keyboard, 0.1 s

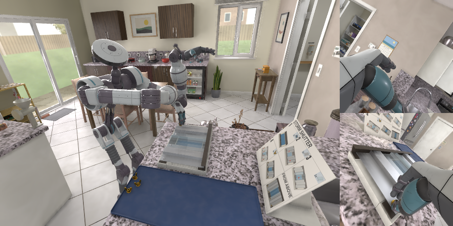R 63 664 1185, 5 99 -15, 28 -16 -95, 10, tips 17 41 154, 33 69 154, 10 74 156. L 246 167 1244, 56 24 -79, -82 33 -47, 119, tips 21 14 152, 30 -130 154, 6 -130 154. Base. Camera 731, -2 44 90, 100 5 0

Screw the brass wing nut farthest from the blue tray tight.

R> f1 s1 e6 x10
